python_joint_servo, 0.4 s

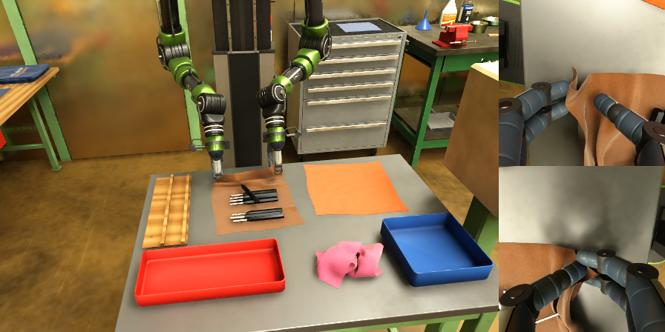R joints -29 -16 99 -18 -46 -151, 385 -79 873, 0 0 -100, -99 -15 0, 0, tips 0 -4 141, 12 4 143, -12 6 144. L joints -31 -21 104 -30 -54 -129, 354 112 883, 1 0 -100, 99 15 1, 23, tips 0 21 145, 12 -20 146, -12 -20 147. Torso joints 806. Base. Camera 1395 76 1560, -84 -4 -54, -3 100 -4
right.servo_j([-0.512, -0.278, 1.724, -0.322, -0.804, -2.637])
right.gripper.move(0.000)
right.move_thumb(0.000, -0.004, 0.141)
right.move_index(0.012, 0.004, 0.143)
right.move_middle(-0.012, 0.006, 0.144)
left.servo_j([-0.534, -0.371, 1.821, -0.532, -0.941, -2.248])
left.gripper.move(0.023)
left.move_thumb(0.000, 0.021, 0.145)
left.move_index(0.012, -0.020, 0.146)
left.move_middle(-0.012, -0.020, 0.147)
torso.move(0.806)
base.move(0.000, 0.000, 0.000)

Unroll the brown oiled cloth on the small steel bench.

right.move_thumb(0.000, 0.011, 0.132)
right.move_index(0.012, -0.008, 0.138)
right.move_middle(-0.012, -0.008, 0.137)
left.servo_j([-0.586, -0.361, 1.877, -0.624, -1.096, -2.061])
left.gripper.move(0.026)
left.move_thumb(0.000, 0.022, 0.145)
left.move_index(0.012, -0.021, 0.146)
left.move_middle(-0.012, -0.021, 0.147)
